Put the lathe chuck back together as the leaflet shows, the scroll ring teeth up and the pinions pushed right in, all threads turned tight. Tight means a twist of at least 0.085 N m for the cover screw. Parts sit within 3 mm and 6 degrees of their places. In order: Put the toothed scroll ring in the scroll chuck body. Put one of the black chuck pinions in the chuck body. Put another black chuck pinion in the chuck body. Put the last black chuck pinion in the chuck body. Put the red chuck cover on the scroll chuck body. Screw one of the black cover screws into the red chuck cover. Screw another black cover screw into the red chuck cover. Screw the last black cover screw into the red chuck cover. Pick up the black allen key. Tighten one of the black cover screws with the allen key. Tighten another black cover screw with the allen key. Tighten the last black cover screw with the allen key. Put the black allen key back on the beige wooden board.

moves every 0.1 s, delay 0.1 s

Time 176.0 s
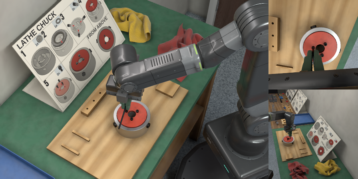C553 R490762428500600500594500466004e574665423

R499502501500552500500
R500502501500553500500
R500502501500552500500
R500502501500552500500
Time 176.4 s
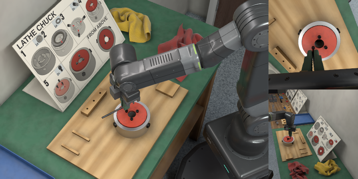C553 R490762428500600500552500415004e574665423

R500502502500552500500
R501502502499552500500
R501502502499552501500
R501501501500551500500
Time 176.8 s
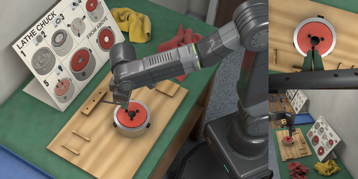C553 R490762429500600499469499405004e574665423

R501502501500547500500
R501502501500541500500
R502502501500534500500
R502502500500528500500
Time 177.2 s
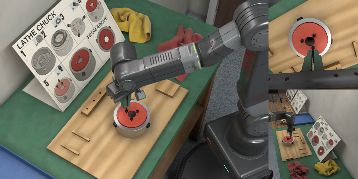C553 R490762429500600500418500443004e574665423

R501502500500524500500
R501501500500519500500
R501501500500511500500
R501501500500505500500
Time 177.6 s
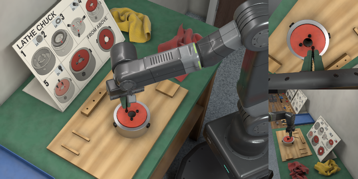C553 R490762429500600500405500467005e574665423

hold
hold
R501500500500491500500
R501498500499483501500
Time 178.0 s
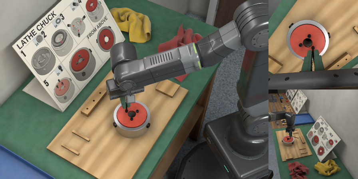C553 R490762429500600500405500470005e574665423

R503492501497491501500
R506488503495506500500
R513492506488522500500
R518500509481534499500
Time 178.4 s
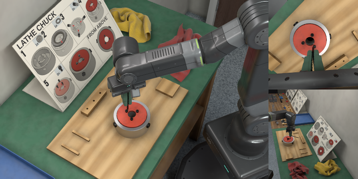C553 R492759430499600494406497465004e576664424

R521503512477541499500
R521504512476545498500
R521503513476547498500
R520503514477547497500
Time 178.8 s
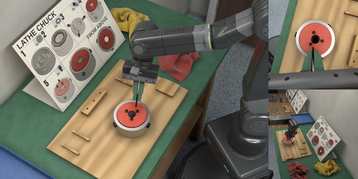C553 R500761435487592463404498529004e585663429

R519504514477546497500
R518505515476546497500
R518505516476546497500
R518506517477546497500
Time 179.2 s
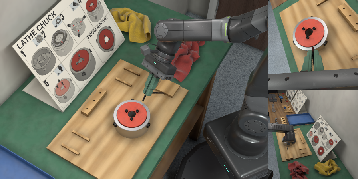C553 R508762442459577451446523581004e595662429

R517507518477546498500
R517507519476546498500
R517508519475545499500
R518509519475544500500
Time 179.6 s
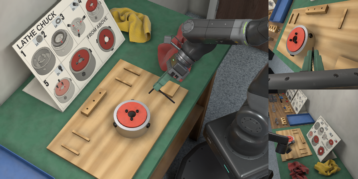C553 R516765450430563465508556582004e603661425

R518509520476543500500
R518509520477542501500
R517509519477541502500
R517509519477539503500
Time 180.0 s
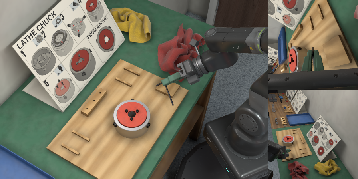C553 R523769458416554490545578544004e608662420

R516510516480533504500
R513510513485526504500
R507511507491516503500
R503510503497507501500
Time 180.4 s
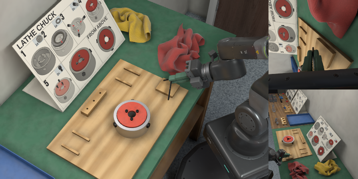C553 R530774466416550519549586491004e609662417

R500507501
R500503500500500501500
R500501499
hold
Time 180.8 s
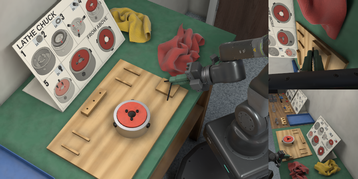C553 R530776466416550522548587487004e605662422

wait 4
R499500499
hold
hold
hold
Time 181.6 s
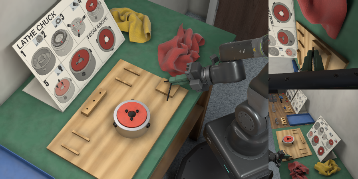C553 R530776466416549521548587488004e605662422

R500500500500500500510
hold
hold
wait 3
R502499499
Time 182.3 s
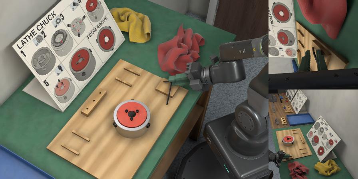C553 R530776466416549521548587488014e604662422

R507498498
R510493496501497499500
R509486495504491498500
R506477495509483497540
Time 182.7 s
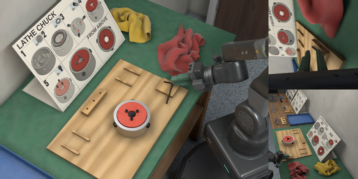C553 R533775465416550520549587489014e607662417

R505469495514475495540
R504464495519469492540
R504462495522465490540
R504465495522464491540
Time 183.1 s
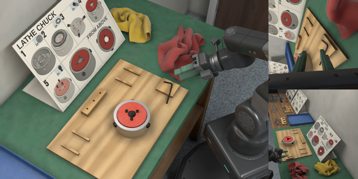C553 R535764463415553504552583517033e618665403

R503469496519466493540
R501476497514472495527
R501483498509480498500
R500491498505489500500
